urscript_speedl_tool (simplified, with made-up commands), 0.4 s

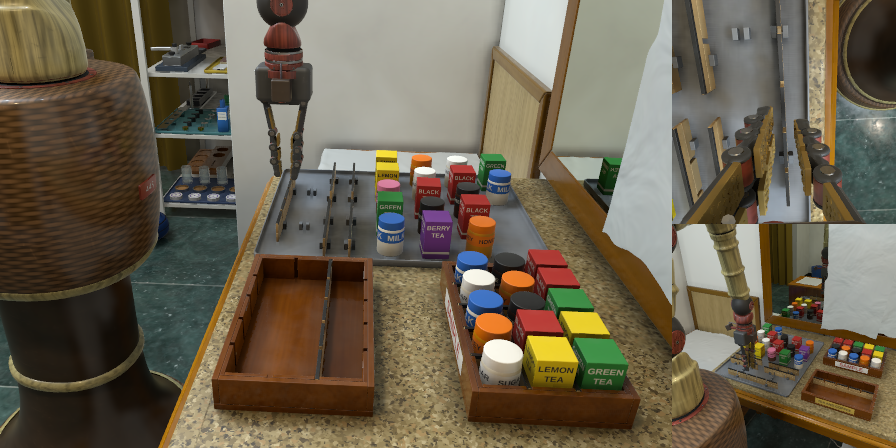R -83 371 995, 0 100 0, -100 0 6, 18. Base. Camera 459, 1 44 90, 100 -2 0

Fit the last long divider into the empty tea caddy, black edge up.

speedl(in_tool([0.022, -0.001, 0.056, 0.00, 0.00, 0.00]), a=5)
rq_move(220)
set_base([0.000, 0.000, 0.000])
